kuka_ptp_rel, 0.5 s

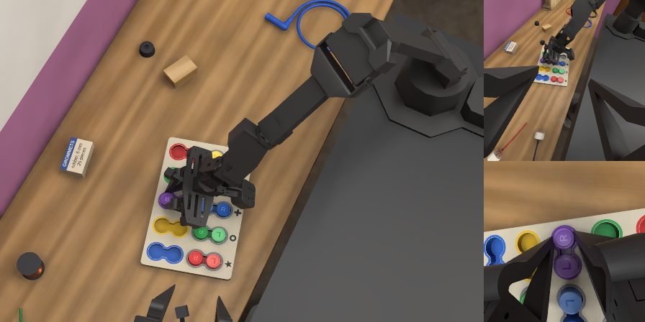R joints 55 40 95 133 -24 73, 419 -62 764, 50 19 -85, 37 -93 1, 26. L joints 48 -23 131 48 29 113, 256 146 1045, 23 -78 -58, -97 -22 -9, 66. Camera 117 366 2234, 13 -35 -93, -90 -43 3

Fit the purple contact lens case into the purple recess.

R: PTP_REL {A1 -0.15, A2 0.01, A3 -0.06, A4 0.37, A5 0.02, A6 -0.09}
R: GRIP(41.2)
